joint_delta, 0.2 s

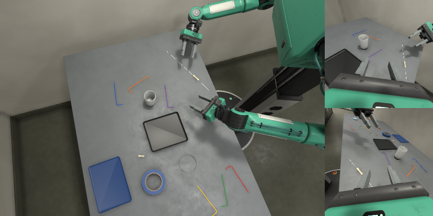R joints -11 24 -12 100 86 -67 68, 397 -135 126, 12 89 -43, 92 7 40, 50. L joints -37 11 -5 124 47 -37 130, 355 148 162, 68 -53 -51, -61 -79 -1, 57. Torso joints 930. Base. Camera 520 510 1029, -1 -34 -94, -100 -6 3

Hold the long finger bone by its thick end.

R521517472486482472458493 L496436457478413484494495 B500500500
